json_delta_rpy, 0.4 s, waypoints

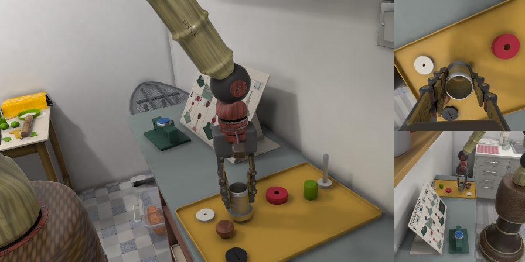R 529 -3 70, 0 0 -100, 96 -27 0, 45. Camera 260 -627 574, 26 86 -43, 94 -34 -11

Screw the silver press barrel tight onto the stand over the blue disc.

{"arm": {"position": {"x": -10.9, "y": 131.8, "z": 42.8}, "rotation": {"roll": 0.0, "pitch": 0.6, "yaw": 27.4}, "grip": 0.26}}
